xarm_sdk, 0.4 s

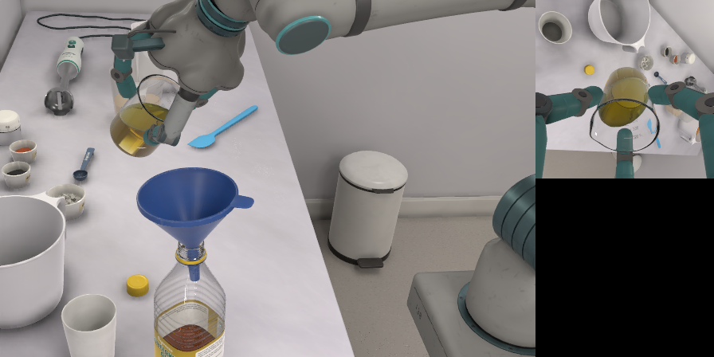R 576 -66 374, 38 -40 -83, -7 -91 41, 62, tips 0 -39 178, 35 21 178, -36 21 179. Camera 572 697 776, -16 -82 -55, -99 14 8
arm.set_servo_cartesian([575.7, -66.5, 373.8, 154.0, -22.2, 6.0])
arm.set_gripper_position(284)
arm.move_thumb(0.0, -39.0, 178.2)
arm.move_index(35.4, 20.8, 178.2)
arm.move_middle(-36.1, 20.9, 178.5)

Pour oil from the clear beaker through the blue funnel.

arm.set_servo_cartesian([595.1, 12.8, 397.7, 146.5, -28.5, 12.4])
arm.set_gripper_position(217)
arm.move_thumb(0.0, -19.0, 170.0)
arm.move_index(10.0, 6.6, 166.8)
arm.move_middle(-9.8, 6.0, 166.2)
